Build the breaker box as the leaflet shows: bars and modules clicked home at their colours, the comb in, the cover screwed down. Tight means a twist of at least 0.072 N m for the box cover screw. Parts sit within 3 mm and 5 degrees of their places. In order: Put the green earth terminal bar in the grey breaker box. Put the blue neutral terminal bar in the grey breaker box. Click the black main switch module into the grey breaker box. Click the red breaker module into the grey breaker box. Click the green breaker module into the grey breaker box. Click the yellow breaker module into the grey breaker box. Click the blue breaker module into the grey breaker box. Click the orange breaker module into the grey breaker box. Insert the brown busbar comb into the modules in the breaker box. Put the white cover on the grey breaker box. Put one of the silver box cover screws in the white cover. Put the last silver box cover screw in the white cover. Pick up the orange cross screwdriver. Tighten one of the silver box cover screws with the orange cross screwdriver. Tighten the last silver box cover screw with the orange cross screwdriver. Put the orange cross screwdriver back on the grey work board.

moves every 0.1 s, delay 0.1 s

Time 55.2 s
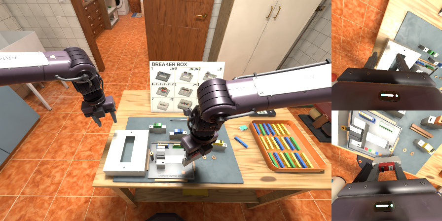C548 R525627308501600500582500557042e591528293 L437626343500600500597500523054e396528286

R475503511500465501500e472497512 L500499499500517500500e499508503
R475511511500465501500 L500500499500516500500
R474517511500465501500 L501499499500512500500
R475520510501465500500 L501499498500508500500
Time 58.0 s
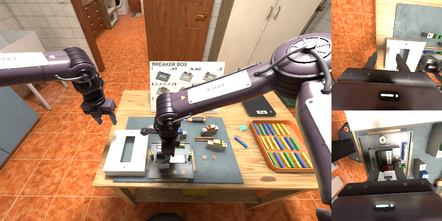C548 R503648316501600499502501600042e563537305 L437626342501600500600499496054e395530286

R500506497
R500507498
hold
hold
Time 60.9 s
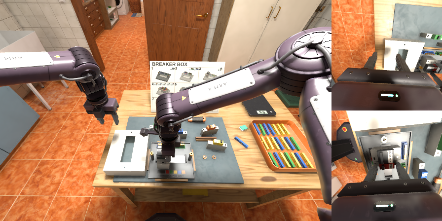C548 R504644316501600500502500600054e566533303 L442626344500600500600500496054e401530290

R530478505500508500500 L547508509501501500500
R542484507500512500500 L549509510
R548488507499514500500 L548509510
R551490508500515500500 L548509510e542507521
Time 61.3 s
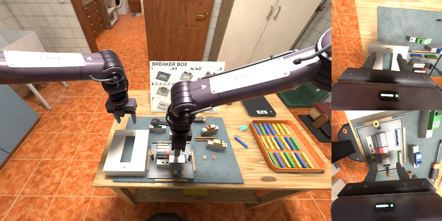C548 R518636319500600500517500598054e582528297 L462631348500600500600500495060e415533300

R552491508500515500500 L548509510
R552491508500515500500 L547509510
R551491508500515500500 L541510508
R551491508500515500500e535510476 L533510506
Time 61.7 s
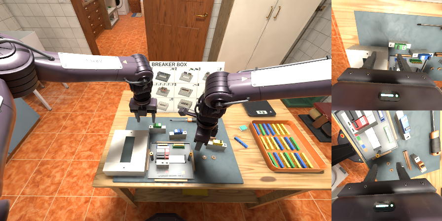C548 R541632323499600500540500592054e600528287 L482635353499600500600501495060e433538307

R551491508500516499500 L520509504
R550490508500516499500 L509506502
R548490509500514499500 L501503500
R544491507500513499500
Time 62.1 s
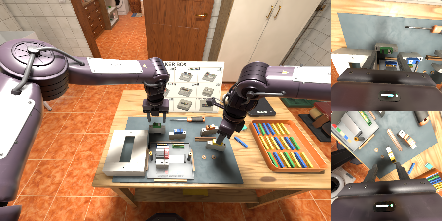C548 R563628326499600500560501580054e612532275 L490639355499600500600501495060e438540308

R533493505500510500500 L498499499500500500500
R522496503500507500500
R510497502
R502498500
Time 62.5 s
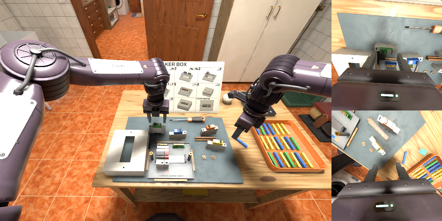C548 R577626329499600500570501571054e616533270 L490639355499600500600501495060e439540308

hold
hold
hold
hold
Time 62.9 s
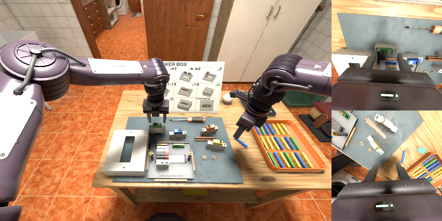C548 R577626329499600500570501571054e617533270 L490639355499600500600501495060e439540308

R498499499
R497499499 L498500499
hold
L498499498
